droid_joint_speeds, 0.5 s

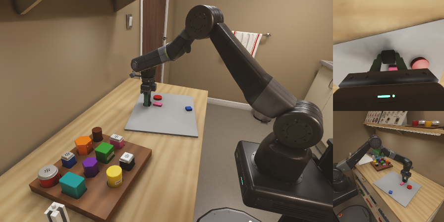R joints 25 63 54 0 63 -26, 631 -336 24, 0 1 -100, 1 -100 -1, 38. Torso joints 499. Camera 384 537 497, 13 -86 -50, -98 -20 8

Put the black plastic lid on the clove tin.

[-0.03, -0.12, 0.04, 0.00, 0.08, 0.03, 0.76, 0.000]
